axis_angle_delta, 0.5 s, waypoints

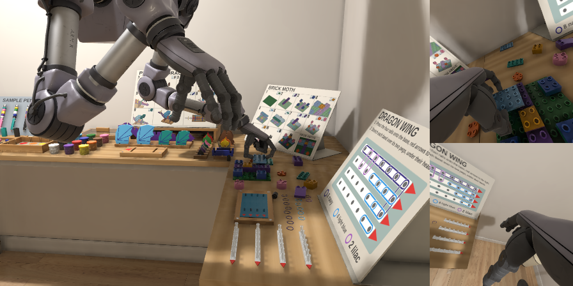R 450 -330 308, 0 0 -100, 100 0 0, 96, tips 15 -12 123, 26 105 124, 5 106 125, -16 106 122, -40 102 103. L 298 317 38, 8 -12 -99, -86 -51 -1, 25, tips 15 -21 109, 24 -76 110, 5 -45 63, -12 -42 56, -28 -40 51. Base. Camera 752 -841 414, -47 85 -25, 88 48 -1

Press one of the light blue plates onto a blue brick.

right position: 0.0 0.0 0.0; thumb: 0.0 0.0 0.0; index: 0.0 0.0 0.0; middle: 0.0 0.0 0.0; ring: 0.0 0.0 0.0
left position: -0.2 0.0 -0.7; rotation: -0.78 -0.57 0.27 0.9; gripper: 1.0; thumb: 0.3 -1.9 -0.6; index: -0.2 1.9 -0.8; middle: 0.0 0.1 0.1; ring: 0.0 0.0 0.0; little: 0.0 0.1 0.0
base: 0.0 0.0 0.0
